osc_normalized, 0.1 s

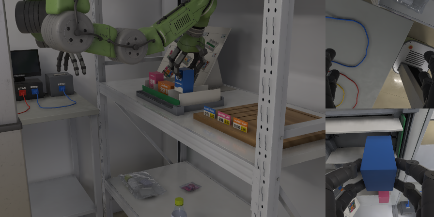R 504 -18 131, -1 41 -91, -100 0 1, 40, tips 18 -29 146, 18 27 146, -18 27 146, -18 -28 146. L 239 525 81, 0 0 -100, 32 -95 0, 126, tips 18 74 147, 18 -74 147, -18 -74 147, -18 74 147. Base. Camera -166 -1137 359, 45 85 -27, 89 -46 -1

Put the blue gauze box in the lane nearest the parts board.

[0.000, 0.003, -0.075, 0.000, 0.000, 0.000, 0.60, 0.000, 0.000, 0.000, 0.000, 0.000, 0.000, 0.000, 0.000, 0.000, 0.000, 0.000, 0.000, 0.000, 0.000, 0.000, 0.000, 0.000, 0.000, -1.00, 0.000, 0.000, 0.000, 0.000, 0.000, 0.000, 0.000, 0.000, 0.000, 0.000, 0.000, 0.000, 0.000, 0.000, 0.000]
